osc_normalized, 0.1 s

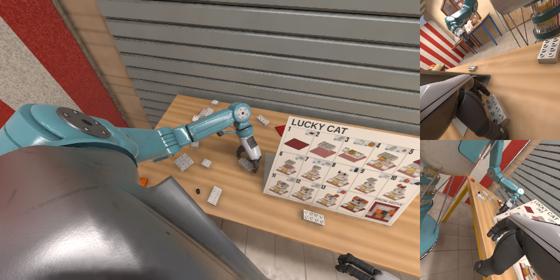R 343 -230 80, 3 17 -98, 17 97 17, 60, tips 15 10 125, 21 84 126, 4 85 125. L 456 170 27, 0 0 -100, 12 99 0, 53, tips 15 0 124, 15 -93 125, 7 -43 74. Base. Head 45 52. Camera 124 53 588, 43 43 -79, 71 -71 0

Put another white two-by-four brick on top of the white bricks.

[0.000, 0.000, 0.000, 0.000, 0.000, 0.000, -0.24, 0.000, 0.000, 0.000, 0.000, 0.000, 0.000, 0.000, 0.000, 0.000, 0.003, -0.001, -0.002, 0.000, 0.000, 0.000, -0.11, 0.000, 0.000, 0.000, 0.000, 0.000, 0.000, 0.000, 0.000, 0.000, 0.000, 0.000, 0.000, 0.000, 0.000]
